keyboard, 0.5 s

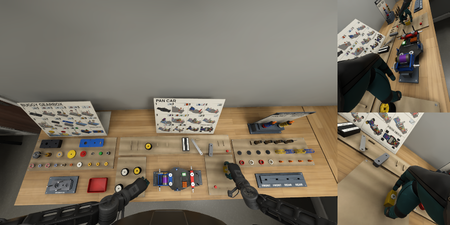R 372 863 -61, 0 100 -1, 4 1 100, 31, tips 15 15 125, 15 79 126, 7 43 74, -10 40 66. L -144 776 -136, -1 100 0, -81 -1 -58, 17, tips 15 -24 124, 15 -70 125, 6 -43 74, -10 -40 66. Base. Head 0 69. Camera 887, 0 93 36, 100 0 0

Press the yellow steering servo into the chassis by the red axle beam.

R> x25 thumb 0 7 0 index 1 -11 0
